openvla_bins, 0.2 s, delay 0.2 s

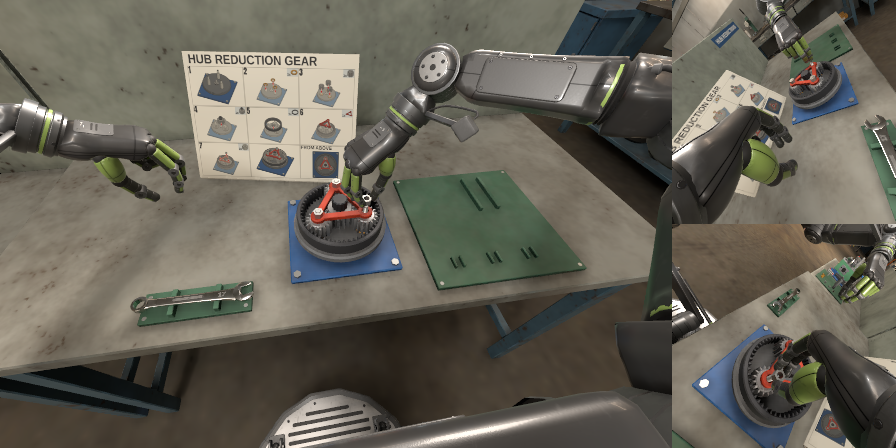R 57 -52 510, 0 64 77, -93 28 -23, 10, tips 15 32 125, 24 59 126, 6 57 125, -10 43 56, -22 42 51. L -291 -59 458, 16 57 81, -86 48 -17, 26, tips 15 -27 124, 23 -67 126, 6 -67 125, -10 -40 66, -21 -39 59. Base. Head -9 50. Camera 485, 0 -64 -77

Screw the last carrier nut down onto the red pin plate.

128 130 130 128 128 128 0 128 128 128 128 128 128 128 128 128 128 128 128 128 128 128 128 128 128 128 128 128 68 128 128 128 128 128 128 128 128 128 128 128 128 128 128 128 128 128 128 128 128
